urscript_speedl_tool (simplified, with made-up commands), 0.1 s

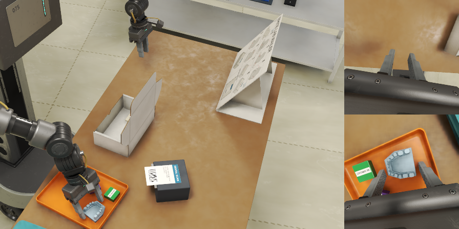R -173 1227 761, 30 93 -21, -59 0 -81, 73. L -36 1096 1425, 15 98 -8, -44 0 -90, 30. Base. Camera 2067, 5 71 70, 100 -7 0

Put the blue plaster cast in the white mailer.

right: speedl(in_tool([0.003, 0.000, -0.001, -0.06, 0.05, -0.03]), a=5)
right: rq_move(96)
left: speedl(in_tool([0.000, 0.000, 0.000, 0.00, 0.00, 0.00]), a=5)
left: rq_move(185)
set_base([0.000, 0.000, 0.00])
